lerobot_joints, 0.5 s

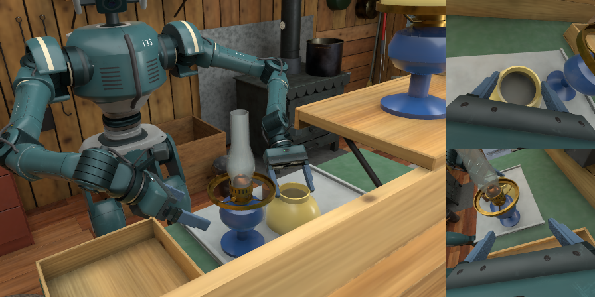R joints 65 26 -49 58 -80 78 -65, 614 -105 216, 8 76 -64, 100 -10 0, 110. L joints 55 59 -77 102 -143 32 42, 567 233 107, 71 -30 -63, -39 -92 0, 85. Torso joints 438. Base. Camera 1185 -395 642, -76 50 -42, 57 82 -4
{"right_j1.pos": 65.0, "right_j2.pos": 25.9, "right_j3.pos": -48.9, "right_j4.pos": 57.9, "right_j5.pos": -80.4, "right_j6.pos": 77.7, "right_j7.pos": -64.7, "right_grip.pos": 100, "left_j1.pos": 55.0, "left_j2.pos": 58.9, "left_j3.pos": -77.5, "left_j4.pos": 102.4, "left_j5.pos": -143.1, "left_j6.pos": 31.8, "left_j7.pos": 41.6, "left_grip.pos": 77, "t1.pos": 438.5, "forward.pos": 0.0, "left.pos": 0.0, "turn_left.pos": 0.0}

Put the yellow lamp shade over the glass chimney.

{"right_j1.pos": 65.0, "right_j2.pos": 26.0, "right_j3.pos": -48.9, "right_j4.pos": 58.1, "right_j5.pos": -80.4, "right_j6.pos": 77.7, "right_j7.pos": -64.6, "right_grip.pos": 100, "left_j1.pos": 58.7, "left_j2.pos": 60.9, "left_j3.pos": -76.8, "left_j4.pos": 105.3, "left_j5.pos": -137.6, "left_j6.pos": 34.9, "left_j7.pos": 38.7, "left_grip.pos": 68, "t1.pos": 438.6, "forward.pos": -0.1, "left.pos": 0.0, "turn_left.pos": 0.0}
